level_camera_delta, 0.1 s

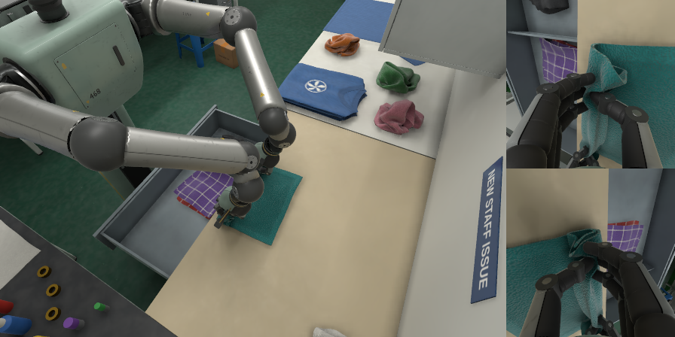R -112 768 395, -32 92 21, -81 -39 45, 1, tips 0 -5 142, 23 0 143, 0 14 148, -23 5 145. L -28 766 554, -36 92 17, 80 40 -45, 3, tips 0 8 142, 23 -3 144, 0 -13 147, -23 -6 145. Base. Camera 1592, -4 81 59, 100 4 0

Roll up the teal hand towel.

R503502497501501501499t500515492i500498499m500483493r500490495 L506502499502500501497t500485492i500505498m500516493r500509496 B500500500
